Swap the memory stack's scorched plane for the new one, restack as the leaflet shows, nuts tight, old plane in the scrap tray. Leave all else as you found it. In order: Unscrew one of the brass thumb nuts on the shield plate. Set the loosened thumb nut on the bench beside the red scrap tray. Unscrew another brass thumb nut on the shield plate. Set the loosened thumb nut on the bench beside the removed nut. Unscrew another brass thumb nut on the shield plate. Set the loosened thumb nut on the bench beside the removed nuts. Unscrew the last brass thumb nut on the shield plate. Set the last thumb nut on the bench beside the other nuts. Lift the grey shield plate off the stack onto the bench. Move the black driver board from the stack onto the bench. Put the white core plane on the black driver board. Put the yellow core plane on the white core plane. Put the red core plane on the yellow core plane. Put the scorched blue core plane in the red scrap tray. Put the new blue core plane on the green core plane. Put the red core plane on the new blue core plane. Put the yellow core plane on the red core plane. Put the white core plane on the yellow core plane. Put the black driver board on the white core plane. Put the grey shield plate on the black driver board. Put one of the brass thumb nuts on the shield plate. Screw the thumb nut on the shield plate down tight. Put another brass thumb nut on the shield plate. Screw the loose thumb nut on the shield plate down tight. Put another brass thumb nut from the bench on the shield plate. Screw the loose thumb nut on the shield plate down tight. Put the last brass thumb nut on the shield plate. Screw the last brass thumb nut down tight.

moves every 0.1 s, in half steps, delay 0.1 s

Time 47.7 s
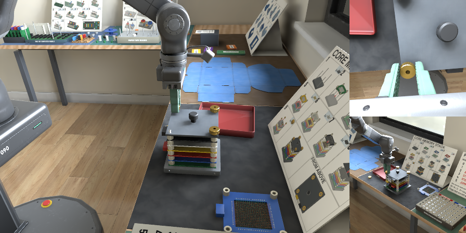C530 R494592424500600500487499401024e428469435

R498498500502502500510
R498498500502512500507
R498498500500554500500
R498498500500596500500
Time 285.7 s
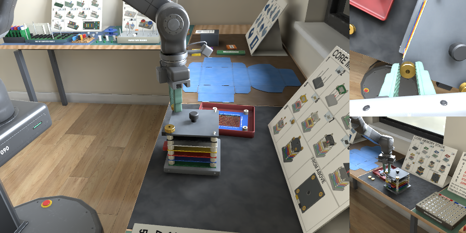C530 R494592425500600500531500405023e428469435

R498498498500500500510
R498498498500498500508
R498498498500488500500
R498498498500448500500
R498500500500406500500
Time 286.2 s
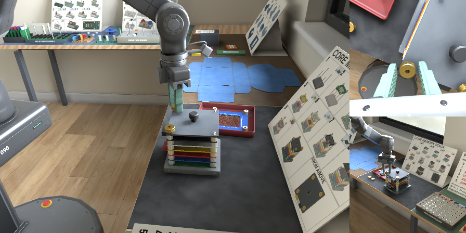C530 R494592424500600500539500408031e428469435

R498500500500386500500
R500498500500382500500
R500498498500382500500
R498498498500382500500
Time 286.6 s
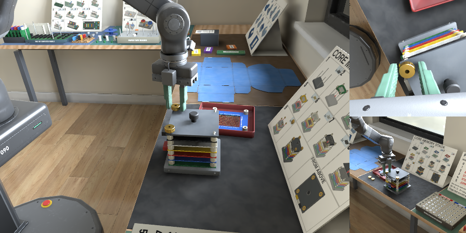C530 R494592424500600500598500480031e428469435

R498498498500382500500
R498498500500382500500
R498500500500382500500
R498500500500382500500
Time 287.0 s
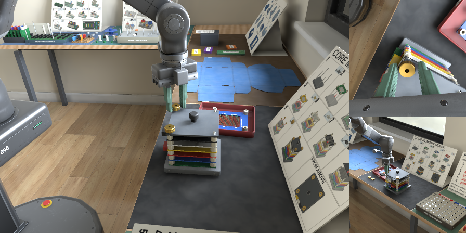C530 R494592425500600500577500564031e428469435

R498498498500384500500
R498498498502384500500
R498498498502382500500
R498498500500382500500
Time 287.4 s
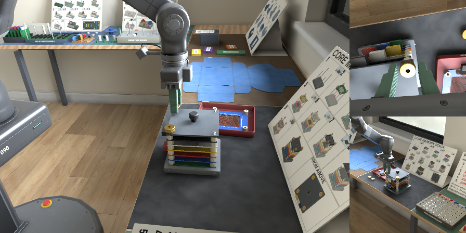C530 R494592424500600500511500599031e428469435

R498498500500382500500
R498498500500382500500
R498498498500382500500
R498498498500382498500
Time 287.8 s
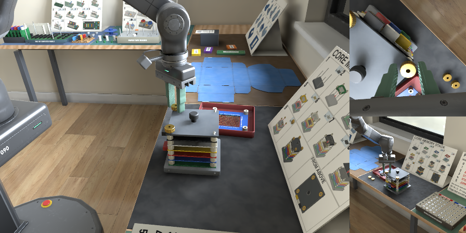C530 R494592425500600500429500570031e428469435

R498500498500384498500
R498498500500384500500
R498498500500382500500
R498498500500382500500
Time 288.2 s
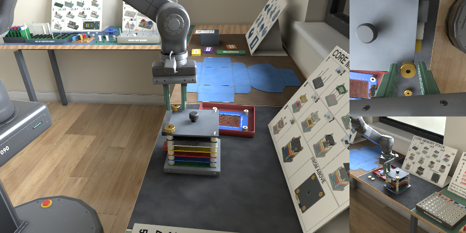C530 R494592425500600500402500478031e428469435

R498498498500382500500
R498500498500382500500
R498500498500382500500
R498498500500390500483
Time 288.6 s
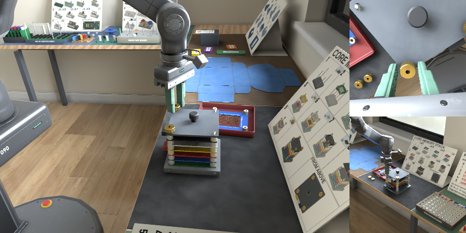C530 R494592424500600500456499410031e428469435

R498498500502430500500
R498498500502480500500
R498498498500544500500
R498498498500594500500
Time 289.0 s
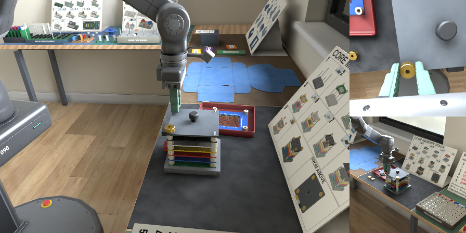C530 R494592425500600500480500402023e428469435

R498498498500614500500
R498498500500618500500
R498498500500620500500
R498498500498618500500
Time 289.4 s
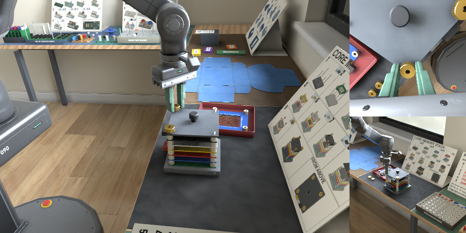C530 R494592424500600500413500451023e428469435

R500498500498618500500
R500498500500618500500
R500498500500618500500
R500498500500620500500
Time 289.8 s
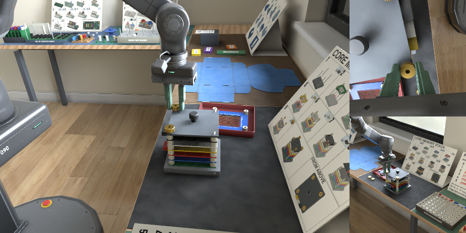C530 R494592424500600500412500548023e428469435

R500498500500620500500
R500498500500618500500
R500498500500618500500
R500498500500618500500
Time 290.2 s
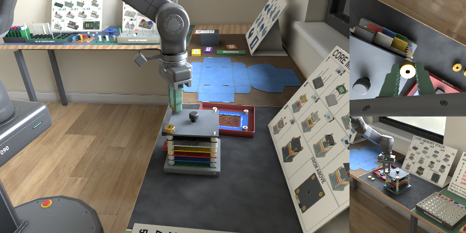C530 R494592425500600500483500599023e428469435

R500498500500618500500
R500498498500618500500
R500498498500620500500
R500498498500620500500
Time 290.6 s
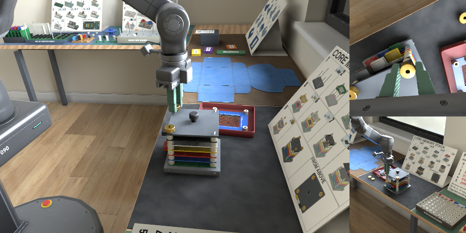C530 R494592425500600500557500582023e428469435

R500498498500618500500
R500498498498618500500
R500498498498618500500
R500498498500618500500
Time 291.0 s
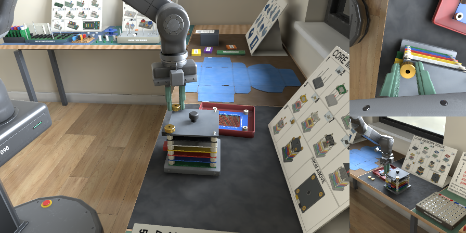C530 R494592425500600500600500506023e428469435

R500498498500620500500
R500498498500620500500
R500498498500618500500
R500498498500610500500
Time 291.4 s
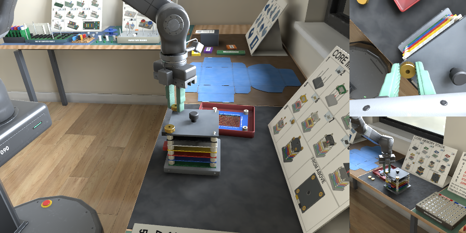C530 R494592425500600500567500426023e428469435

R498498498500568500500
R498498498500524500500
hold
hold
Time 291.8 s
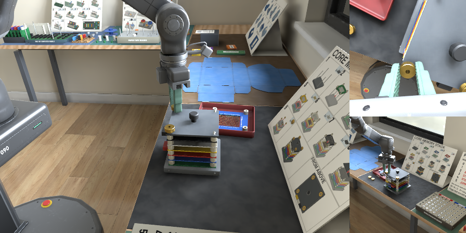C530 R494592425500600500531500405023e428469435

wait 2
R498498498500498500510
R498498498500488500508
R498498498500448500500
R498498498500404500500
R498498498500386500500
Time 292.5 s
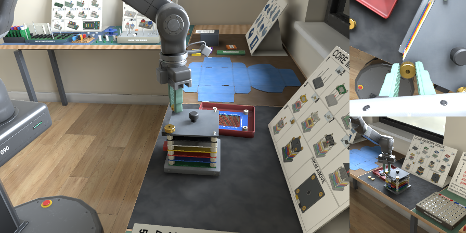C530 R494592425500600500556500417029e428469435

R500498498500384500500
R500498500500382500500
R498500500500382500500
R496498501500382500500
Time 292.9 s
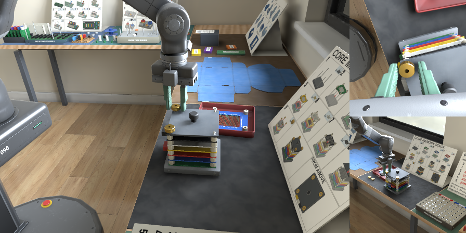C530 R494592424500600500600500491031e428469435

R498498500500382500500
R498498498500382500500
R498500498500382500500
R498498498500382500500
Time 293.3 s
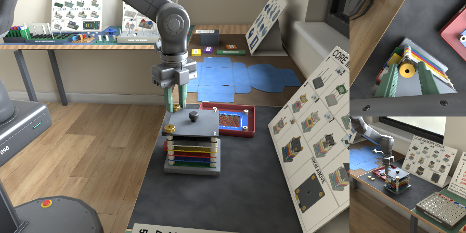C530 R494592424500600500577500563031e428469435

R498498500500384500500
R498498500500384500500
R498498500500382500500
R498498498500382500500
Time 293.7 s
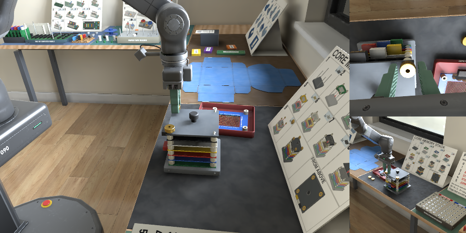C530 R494592425500600500488500599031e428469435

R498498498500382500500
R498500498500382500500
R498500500500382500500
R498498500500382500500
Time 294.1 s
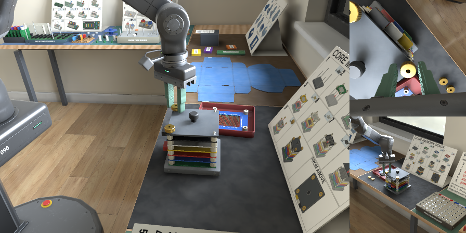C530 R494592424500600500415500553031e428469435

R498498500500382500500
R498498498500384500500
R498498498500384500500
R500498498500382500500
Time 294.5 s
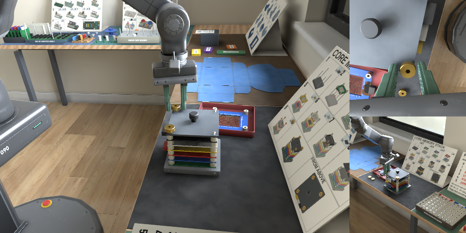C530 R494592425500600500402500478031e428469435

R498498500500382500500
R498498500502382500500
R498498500502390500483
R498500498500430500500
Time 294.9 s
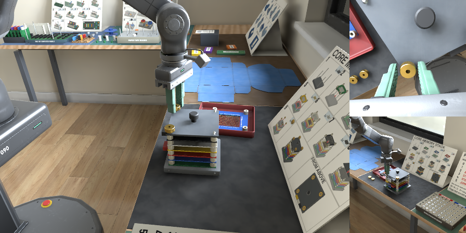C530 R494592425500600500456500410031e428469435

R498500498500480500469
R498498498500544500500
R498498498500594500500
R498498500500614500500
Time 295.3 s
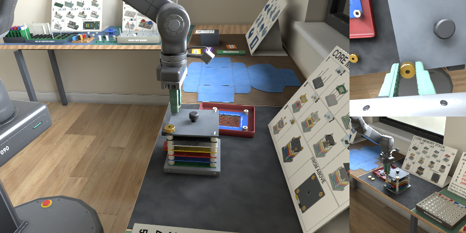C530 R494592424500600500462500408024e428469435

R498498500500618500500
R498498500500618500500
R498498500500618500500
R498498500500620500500
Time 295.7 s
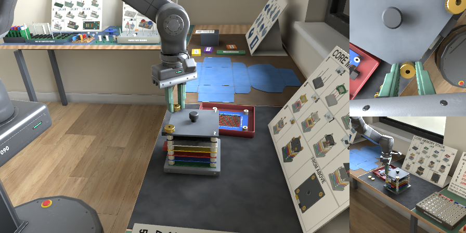C530 R494592424500600500404500472024e428469435

R500498500500620500500
R500498500500618500500
R500498500500618500500
R500498500500618500500
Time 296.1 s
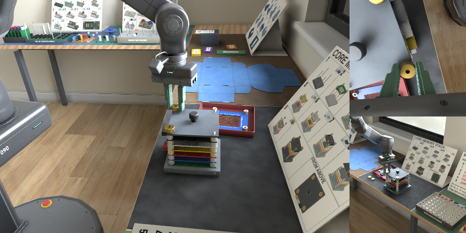C530 R494592424500600500418500557024e428469435

R500498500500618500500
R500498500500620500500
R500498500500620500500
R500498500500620500500
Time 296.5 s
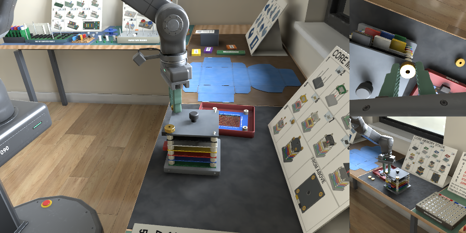C530 R494592425500600500482500598024e428469435

R500498500500620500500
R500498498500620500500
R498498498500620500500
R498498500500620500500
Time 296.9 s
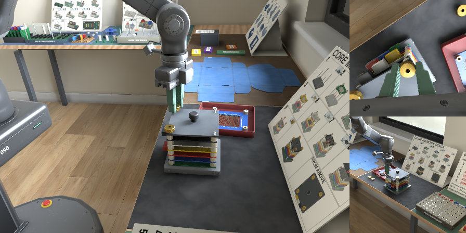C530 R494592424500600500566500575024e428469435

R498498500500620500500
R498498500500622500500
R500498500500622500500
R500500500500622500500
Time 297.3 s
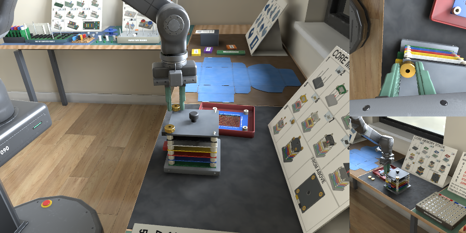C530 R494592424500600500599500485024e428469435

R500500500498622498500
R500498498498620500500
R500498498500612500500
R498498498500570498500
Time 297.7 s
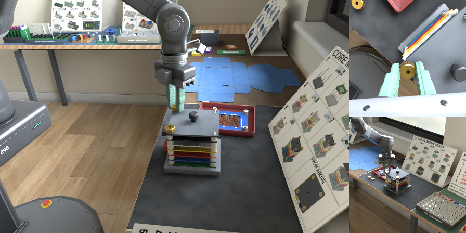C530 R494593425499600500559500419024e428470435

R498498498500526498500
R498498498500508500500
hold
R498498498500502500512
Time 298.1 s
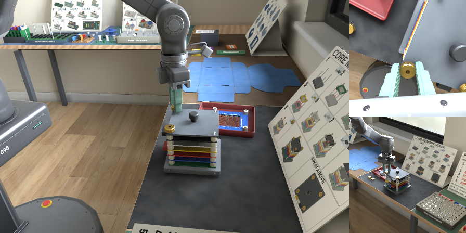C530 R494593425500600500532500405023e428469435

hold
hold
hold
hold
hold
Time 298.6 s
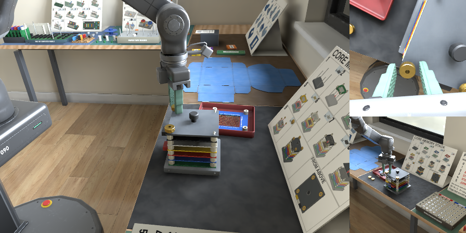C530 R494592424500600500531500405035e428469435

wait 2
R498486500
R498470500500498500500
R499460506500488500500
R500462520500474500500
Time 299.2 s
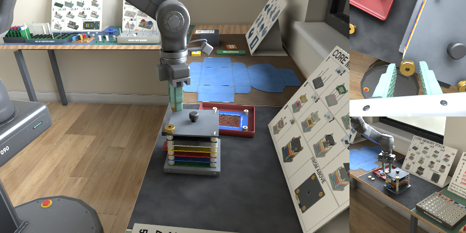C530 R494589425500600500533500405035e425467435

R501482553500460500500
R505504582500452500500
R504524601500446500500
R505538605500442500500
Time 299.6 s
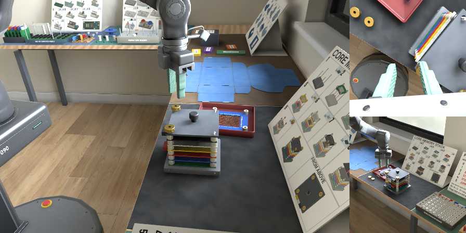C530 R495586438500600499560500420035e425468443

R505556597502438500500
R503572583502434500500
R501588561502434500500
R501592538502440500500
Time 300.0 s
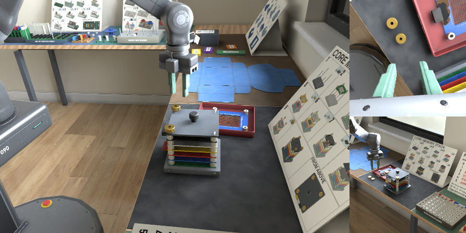C530 R497598457500600500588500452035e430475452

R499574516502458500500
R497548505500474498500
R496522501500488498500
hold
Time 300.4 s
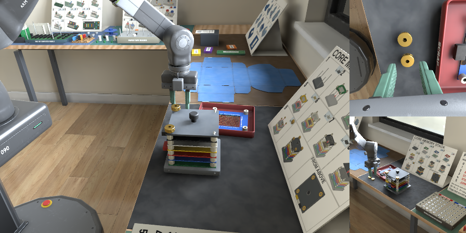C530 R497615462500600499599500485035e438485458

hold
hold
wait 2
R499498496
hold
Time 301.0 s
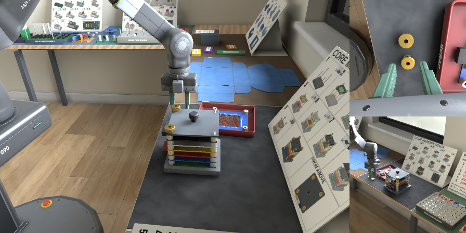C530 R497615462500600500599500486035e438485458

hold
hold
R498512500
R498526500
R498532498
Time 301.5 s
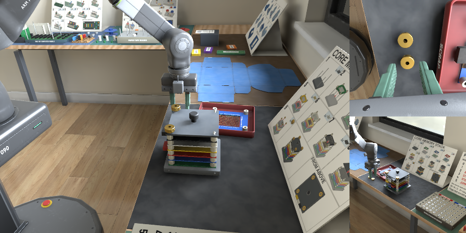C530 R497617462500600500599500485035e439487458

R498530498
R498518498
hold
hold
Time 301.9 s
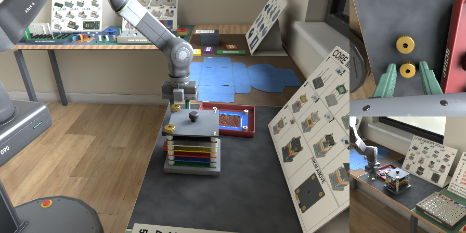C530 R497623462500600500599500485035e441490459

R498498500500500500465
hold
R500498498
hold
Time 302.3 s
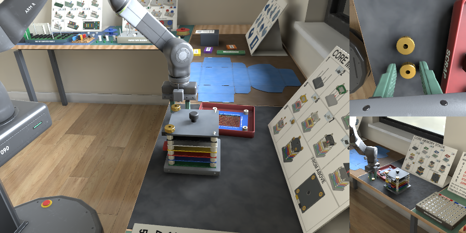C530 R497623462500600500599500486025e441490459

hold
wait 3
R498488500500494500500
R498476500500486500500
R497456496502462500500
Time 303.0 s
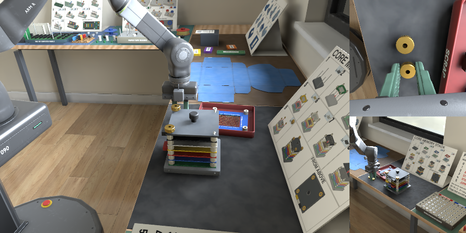C530 R498621462500600500599500489023e440489459

R499438494502434500500
R504418489500410500500
R507410484498396500500
R510408478500390500500
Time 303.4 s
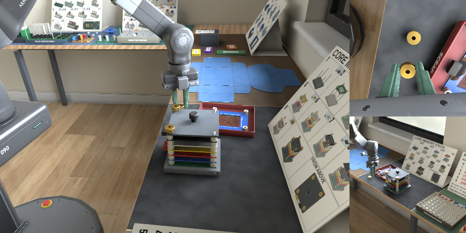C530 R498607460500600500591500542023e434479455

R513412473500388500500
R518414466500388500500
R521418462500388500500
R526422453500388500500
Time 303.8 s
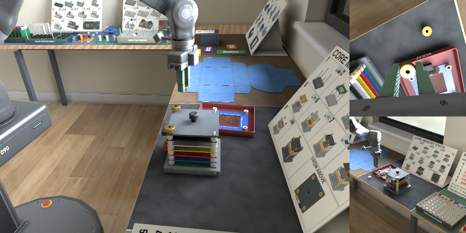C530 R502588454500600500529500596023e428472448

R529426448500388500500
R532428441498388500500
R534432439498388500500
R534440439500388500500
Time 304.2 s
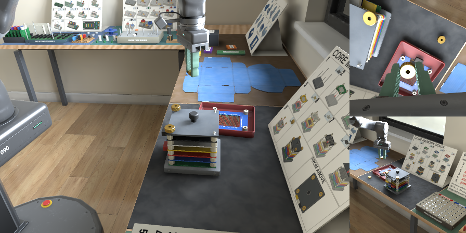C530 R509572442500600500447500585023e427469441

R532452441500388500500
R529466446500388500500
R526480453500388498500
R523496457502388498500
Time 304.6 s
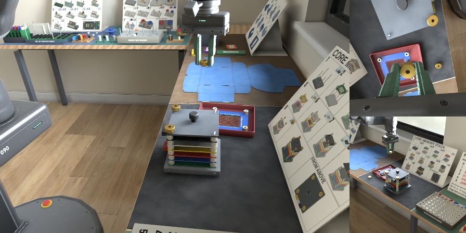C530 R515563431499600500404499527023e429470437

R518510464500388500500
R515528471500388500500
R512540477500388498500
R507556482500392498500
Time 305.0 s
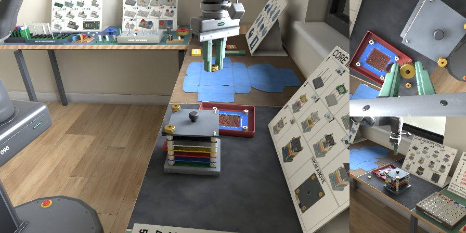C530 R520567423499600500422500437023e435475433

R502562489500400500500
R501552494500424500500
R500534498500452500500
R496516501500478500500
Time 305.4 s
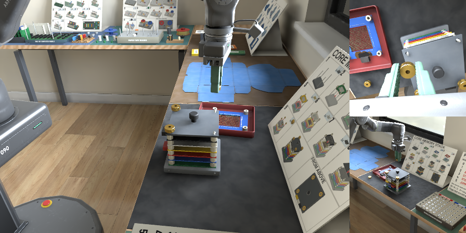C530 R521579421500600500477500403023e439480433

hold
R498496498502498498500
hold
R498498498500500500500
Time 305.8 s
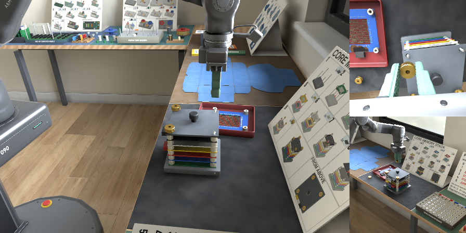C530 R521580421500600500483500401023e439480432

hold
R498500500
R498512500
R498528498
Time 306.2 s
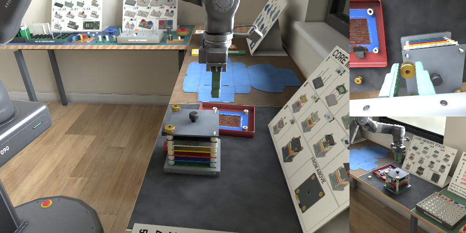C530 R521580421500600500483500401023e439480433

R500542498
R498546498
R498536498
R498520498500508498500
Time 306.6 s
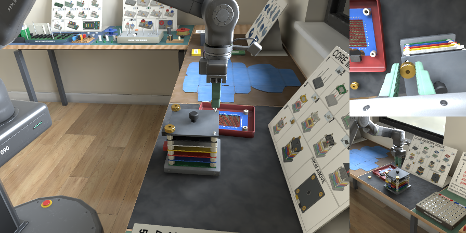C530 R521590421500600500483500401023e442484433

R498508500500550500500
R498502498500596500500
R498500498500614500500
R498500500500618500500
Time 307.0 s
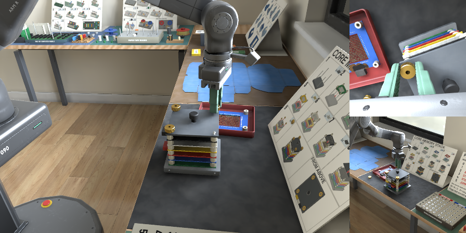C530 R521592420500600500449500414023e443485433

R498500500500620500500
R498500500500620500500
R498500500500618500500
R498500500500618500500
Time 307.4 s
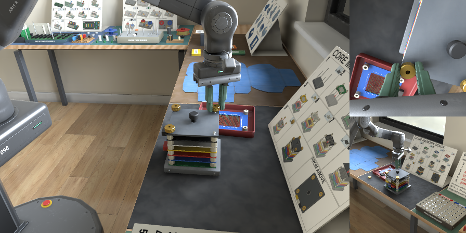C530 R521592420500600500400500498023e442484433

R500500500500620500500
R500500500500620500500
R500500500500620500500
R500500500500620500500
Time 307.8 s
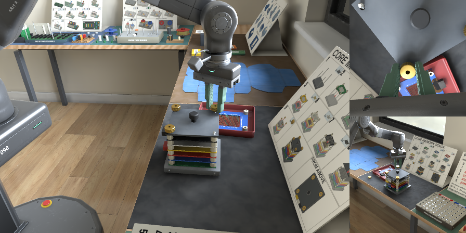C530 R521592420500600500436500577023e443485433

R502500500500618500500
R502500500500618498500
R502500500500620498500
R502500500500620498500
